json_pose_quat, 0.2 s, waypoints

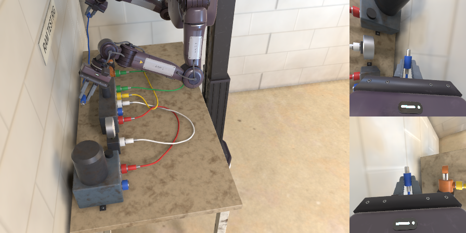R 540 -359 292, 56 -31 -77, -81 -1 -59, 18. L 537 379 294, 55 31 -77, 81 0 58, 18. Base. Camera 339 1400 1088, -11 -72 -68, -99 16 -1
{"right": {"position": [0.540, -0.359, 0.292], "rotation": [0.109, -0.634, 0.695, -0.322], "gripper": 0.018}, "left": {"position": [0.537, 0.379, 0.294], "rotation": [0.109, 0.630, 0.700, 0.319], "gripper": 0.018}, "base": [0.000, 0.000, 0.000]}

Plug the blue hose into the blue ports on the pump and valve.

{"right": {"position": [0.542, -0.362, 0.290], "rotation": [0.110, -0.634, 0.695, -0.321], "gripper": 0.000}, "left": {"position": [0.538, 0.376, 0.295], "rotation": [0.108, 0.630, 0.700, 0.320], "gripper": 0.000}, "base": [-0.006, 0.010, 0.000]}
